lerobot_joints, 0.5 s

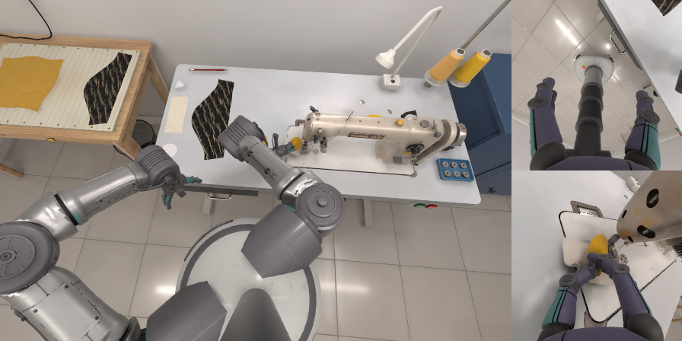R joints 84 -1 -17 92 -97 -46 -120, 255 -405 42, 2 -88 -47, -74 -33 59, 0, tips 0 2 95, 8 -4 95, -8 7 98. L joints 118 9 67 106 113 67 -4, 276 -8 241, 0 0 -100, 0 -100 0, 83, tips 0 50 96, 8 -49 97, -8 -49 97. Torso joints 364. Camera 24 -37 819, 28 -24 -93, -65 -76 0
{"right_j1.pos": 83.8, "right_j2.pos": -0.5, "right_j3.pos": -16.7, "right_j4.pos": 92.0, "right_j5.pos": -97.2, "right_j6.pos": -45.9, "right_j7.pos": -120.3, "right_grip.pos": 0, "right_thumb_x.pos": 0.0, "right_thumb_y.pos": 1.6, "right_thumb_z.pos": 94.9, "right_index_x.pos": 7.6, "right_index_y.pos": -4.4, "right_index_z.pos": 95.4, "right_middle_x.pos": -7.6, "right_middle_y.pos": 6.7, "right_middle_z.pos": 97.7, "left_j1.pos": 117.5, "left_j2.pos": 8.9, "left_j3.pos": 67.1, "left_j4.pos": 105.5, "left_j5.pos": 113.4, "left_j6.pos": 67.0, "left_j7.pos": -3.8, "left_grip.pos": 100, "left_thumb_x.pos": 0.0, "left_thumb_y.pos": 50.0, "left_thumb_z.pos": 96.0, "left_index_x.pos": 7.6, "left_index_y.pos": -49.3, "left_index_z.pos": 96.7, "left_middle_x.pos": -7.6, "left_middle_y.pos": -49.3, "left_middle_z.pos": 96.7, "t1.pos": 363.6}

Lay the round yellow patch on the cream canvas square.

{"right_j1.pos": 79.2, "right_j2.pos": 0.0, "right_j3.pos": -16.4, "right_j4.pos": 87.5, "right_j5.pos": -96.4, "right_j6.pos": -46.2, "right_j7.pos": -120.2, "right_grip.pos": 0, "right_thumb_x.pos": 0.0, "right_thumb_y.pos": 10.9, "right_thumb_z.pos": 89.5, "right_index_x.pos": 7.6, "right_index_y.pos": -12.1, "right_index_z.pos": 91.0, "right_middle_x.pos": -7.6, "right_middle_y.pos": -5.2, "right_middle_z.pos": 92.6, "left_j1.pos": 117.5, "left_j2.pos": 8.9, "left_j3.pos": 67.1, "left_j4.pos": 105.5, "left_j5.pos": 113.4, "left_j6.pos": 67.0, "left_j7.pos": -3.8, "left_grip.pos": 100, "left_thumb_x.pos": 0.0, "left_thumb_y.pos": 50.0, "left_thumb_z.pos": 96.0, "left_index_x.pos": 7.6, "left_index_y.pos": -49.3, "left_index_z.pos": 96.7, "left_middle_x.pos": -7.6, "left_middle_y.pos": -49.3, "left_middle_z.pos": 96.7, "t1.pos": 363.6}
